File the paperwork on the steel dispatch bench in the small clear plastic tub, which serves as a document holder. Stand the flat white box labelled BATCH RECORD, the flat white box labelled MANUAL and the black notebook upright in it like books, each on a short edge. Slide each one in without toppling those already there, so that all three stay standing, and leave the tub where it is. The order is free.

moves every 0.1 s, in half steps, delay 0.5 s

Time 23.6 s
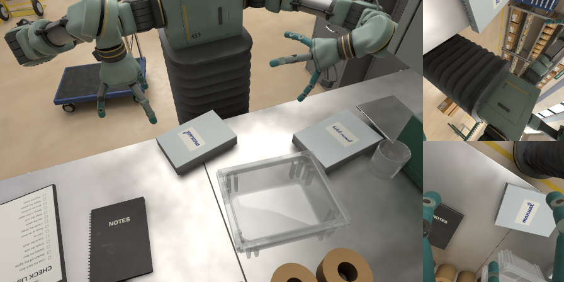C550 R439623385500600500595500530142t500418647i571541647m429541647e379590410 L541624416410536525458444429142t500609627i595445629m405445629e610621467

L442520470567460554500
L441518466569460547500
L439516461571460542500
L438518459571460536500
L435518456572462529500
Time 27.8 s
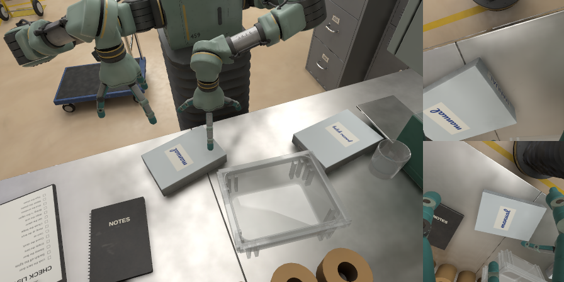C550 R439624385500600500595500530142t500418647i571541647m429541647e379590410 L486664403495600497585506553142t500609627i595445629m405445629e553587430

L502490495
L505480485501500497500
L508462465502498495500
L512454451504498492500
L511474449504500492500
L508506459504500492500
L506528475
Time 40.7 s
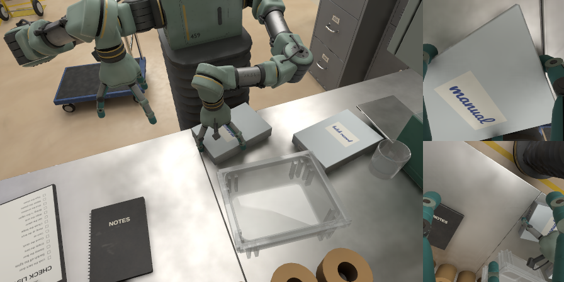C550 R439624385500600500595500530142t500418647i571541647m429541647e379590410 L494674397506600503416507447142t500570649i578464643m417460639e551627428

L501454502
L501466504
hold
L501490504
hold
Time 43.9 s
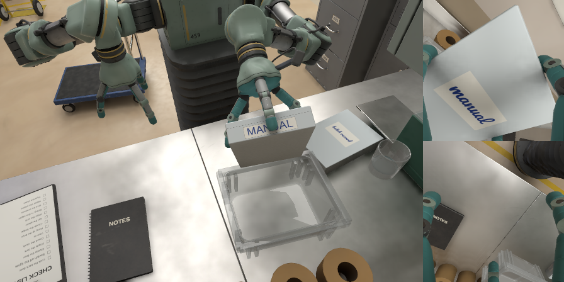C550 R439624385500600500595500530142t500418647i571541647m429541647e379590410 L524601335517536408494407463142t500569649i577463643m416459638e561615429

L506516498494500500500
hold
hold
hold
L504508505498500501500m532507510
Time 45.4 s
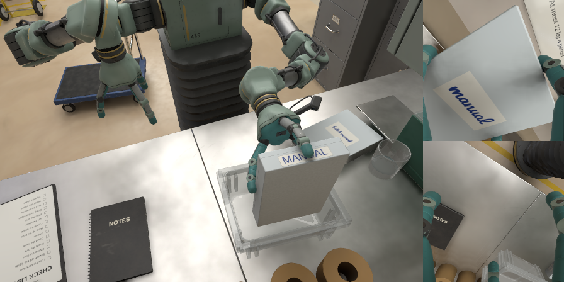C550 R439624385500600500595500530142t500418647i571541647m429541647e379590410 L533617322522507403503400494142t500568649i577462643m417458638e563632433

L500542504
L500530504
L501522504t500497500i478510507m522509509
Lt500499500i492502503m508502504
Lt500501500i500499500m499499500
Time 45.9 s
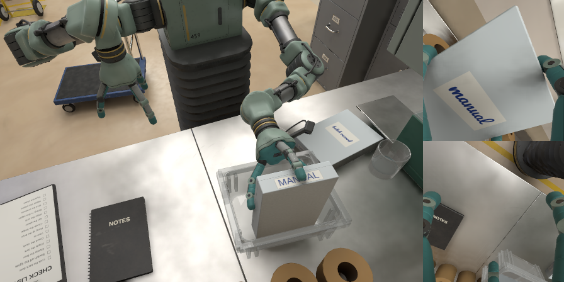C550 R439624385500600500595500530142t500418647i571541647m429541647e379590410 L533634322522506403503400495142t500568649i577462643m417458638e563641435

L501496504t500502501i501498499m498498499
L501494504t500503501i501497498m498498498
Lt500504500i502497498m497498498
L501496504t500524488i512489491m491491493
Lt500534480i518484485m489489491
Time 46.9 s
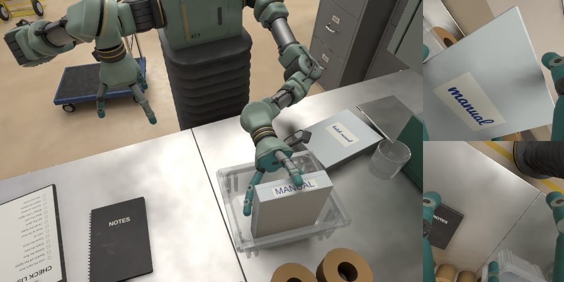C550 R439624385500600500595500530142t500418647i571541647m429541647e379590410 L533639322522506403503400495142t500591641i590452634m406450631e562643436

Rt500491495i508505495m492505495
Rt500482488i517510489m483510489
Rt500477483i521512484m479512484
Rt500480485i518510486m482510486
Rt500489490
Rt500496496
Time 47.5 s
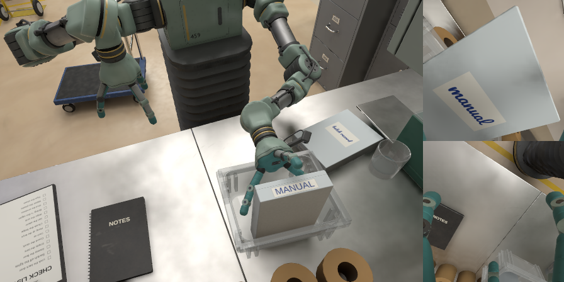C550 R439624385500600500595500530142t500417646i571541646m429541646e379590410 L533640322522506403503400495142t500609627i596445628m404445628e562643436

hold
Ri501501499m499501499
R499500498500498500500
R498506488500496500500
R492516467500492500500
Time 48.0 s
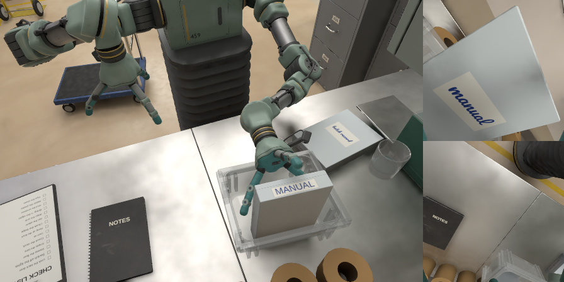C550 R439624385500600500595500530142t500391627i594554630m406554630e379590410 L533640322522506403503400495142t500609627i596445629m404445629e562643436

R484530440502486499500
R476544411502478499500
R467560387502472499500
R461570372501468497500
R459578366499466498500
R456582365497464499500
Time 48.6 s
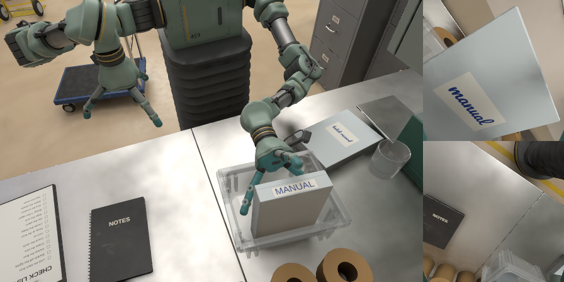C550 R438626381500600501594500534142t500391627i596555628m404555628e379591410 L533639323522506403503400495142t500609627i596445629m404445629e562643436

R458588368496464501500
R458594375494466502500
R462604384494468502500
R467608405494474502500
R476608436494480502500
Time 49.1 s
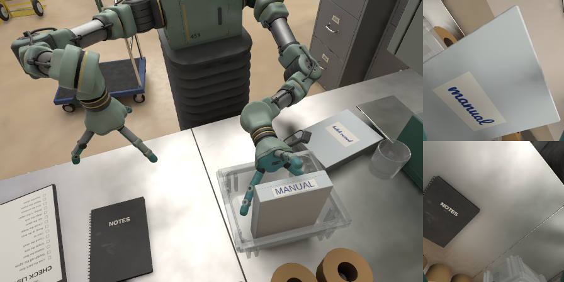C550 R431640356501600503585497552142t500391627i596555628m404555628e384595406 L533640322522506403503400494142t500609627i596445629m404445629e562643436

R487592464
R494570485
R499544496
hold
hold
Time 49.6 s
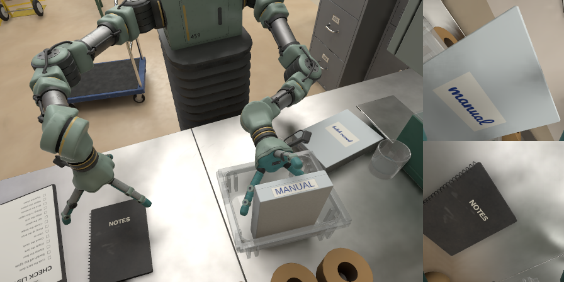C550 R423660334500600502573499569142t500391627i596555629m404555628e395604399 L533640322522506403503400494142t500609627i596445629m404445629e562644436

hold
hold
hold
hold
hold
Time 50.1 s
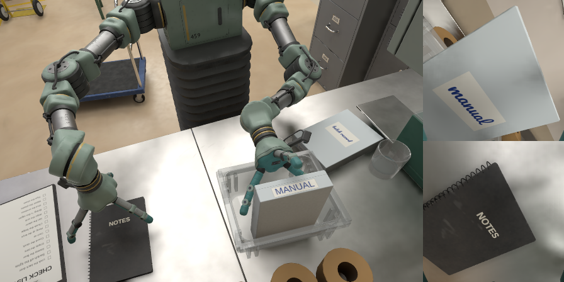C550 R422670332500600500571500570142t500391627i596555629m404555628e397610398 L533639322522506403503400495142t500609627i596445629m404445629e562644436

R503494508
R503492508
R503492508
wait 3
R501508504500498500500
R501520502
R501538502
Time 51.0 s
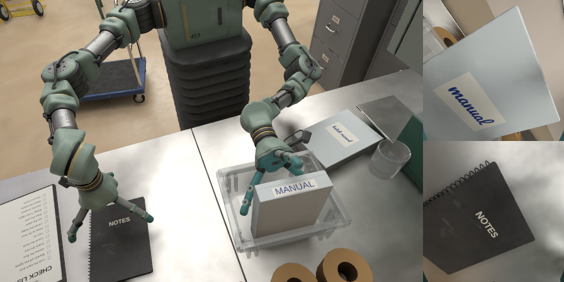C550 R423669332500600500571500570142t500391627i596555629m404555628e396609399 L533640322522506403503400495142t500609627i596445629m404445629e562644436

R501546502t500504503i496497503m504497503
R501544504t500512510i488493508m512493508
R501536504t500512510
R501522504t500512510i489494508m511494508
R501512504t500512509i490494508m510494508
Rt500499500i491495508m499500500
Rt500499498i490494507
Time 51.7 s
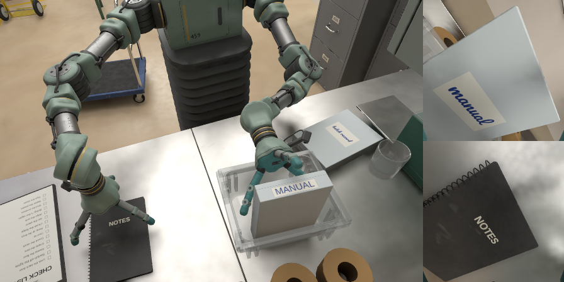C550 R423675332500600500570500571142t500393628i594554630m406554630e397613398 L533640322522506403503400495142t500609627i596445629m404445629e562644436

Rt500506502i497498501m507495504
Rt500512506i493496503m514491508
Rt500515508i489494505m518489510
Ri488493505
R501504508i489494505m515487509
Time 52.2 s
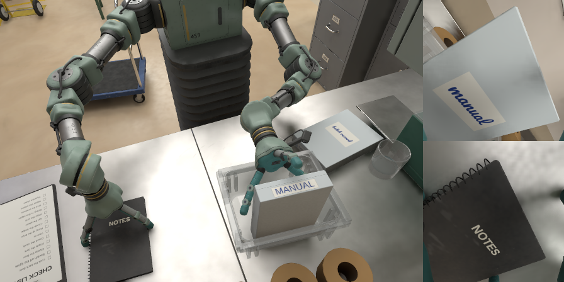C550 R423679332500600500571500571142t500403638i581547640m415550636e397615398 L533639323522506403503400495142t500609627i596445629m404445629e562644436

R504504516m513486508
R509506529i492496503m512485508
R517506547
R526506571i495501502m512484508
R535506594
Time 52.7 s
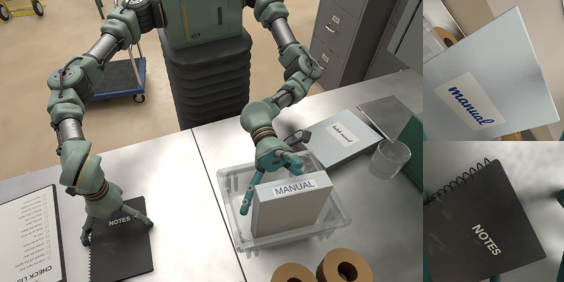C550 R423679332500600500571500571142t500406639i578545641m418552637e397615398 L533639323522506403503400495142t500609627i596445629m404445629e562643436

R541508611t499513506i497504501m512483508
R547508621
R552506624
R555506625
R558506623t499514506i497501501m513483509
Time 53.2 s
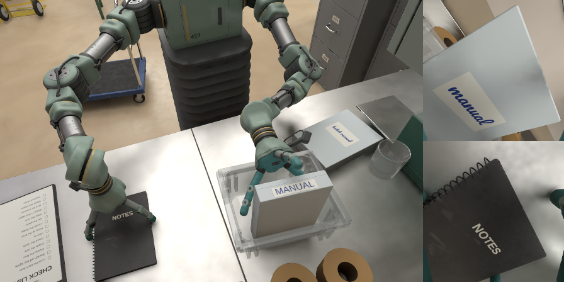C550 R425679339499600501570499571142t500405639i575541642m418551637e390615401 L533640322522506403503400495142t500609627i596445629m404445629e562643436

R560506623
R565506619t499515506
R569506617t499514506i497501501m515483509
R574506613t499514506
R578506612t498514507i497501501
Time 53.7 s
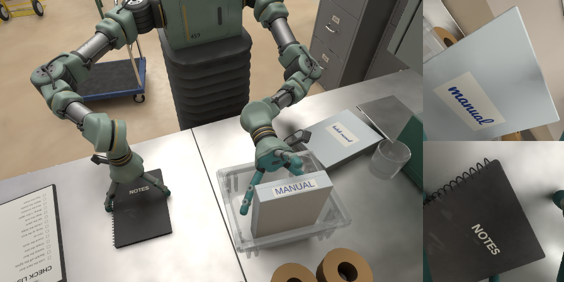C550 R434679360499600501570500571142t500405639i576544642m417549637e381616407 L533640323522506403503400495142t500609627i596445629m404445629e562644436

R583506608t498515507i497501501
R585506603t498515507
R592506598t498515507
R596504593t499514507i492493505m515487509
R602504586t499514507
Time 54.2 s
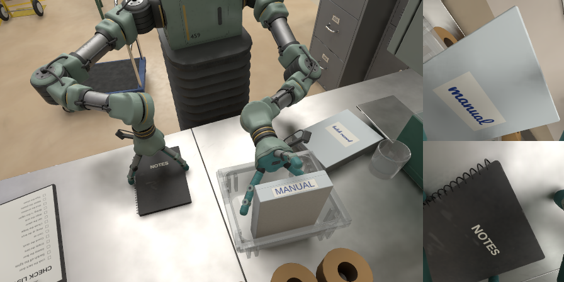C550 R447679382499600501570500571142t500405639i577544641m416549637e382619406 L533639323522506403503400495142t500609627i596445629m404445629e562643436

R605504576t499514507
R601504565t499515507i496497502
R590504554t499515506
R573504541t499515507
R553504529
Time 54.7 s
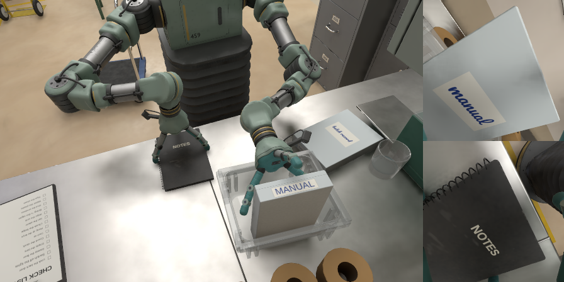C550 R464679400500600499571501571142t500404638i571542644m416549637e396623400 L533639323522506403503400495142t500609627i596445629m404445629e562643436

R535502519t499507504m507493505
R519500512t500499500m500499500
Rt500499499i502501500m498501499
Rt500498498i503502500m497501498
Rt500497497i504503499m497502497
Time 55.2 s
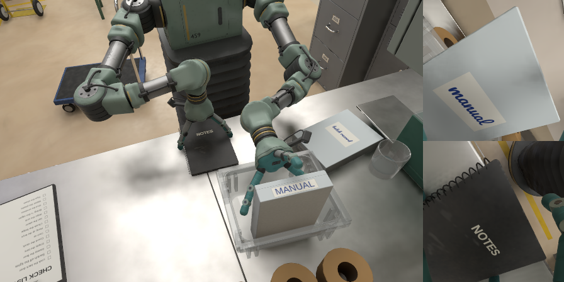C550 R481679410500600499571501570142t500405638i566538647m417550637e415626395 L533640322522506403503400495142t500609627i596445629m404445629e562643436

Rt500494494i511506495m492504495
Rt500488489i525514483m491505493
Rt500491492i525514483m492503495
hold
hold
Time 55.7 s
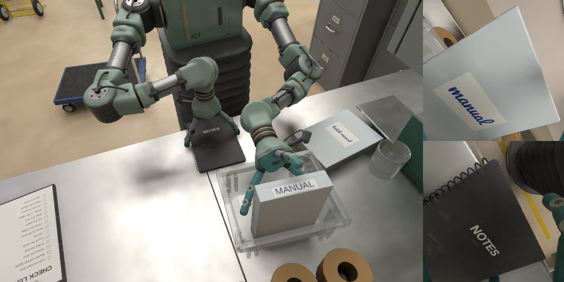C550 R485679412500600500571500571142t500401636i568539647m414551635e417627395 L533640322522506403503400495142t500609627i596445629m404445629e562643436

R498498501t500499499
hold
Ri500500499
hold
hold
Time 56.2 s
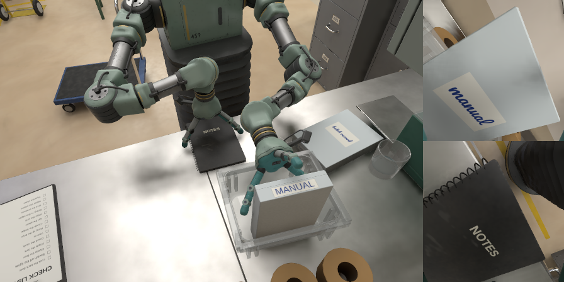C550 R485679412500600500570500571142t500392628i594554630m404555628e417627395 L533640322522506403503400495142t500609627i596445629m404445629e562643436

R501484502
R501466502i501501499 L501494504
R501432502 L501484502
R499402503 L501468504
R476374498500498500500 L498438522
